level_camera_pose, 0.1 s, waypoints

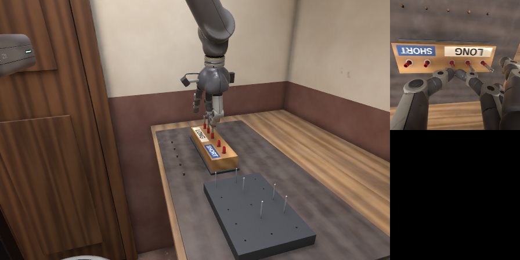R 48 270 713, -3 99 12, -25 -12 96, 0, tips 0 -13 175, 30 95 177, 0 10 178, -30 96 176. Camera 397, -1 40 92, 100 3 0
R512567428497599512475488596000t500500500i500500500m500500500r500500500

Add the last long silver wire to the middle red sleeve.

R512568428498599512475488596005t500497500m500503500
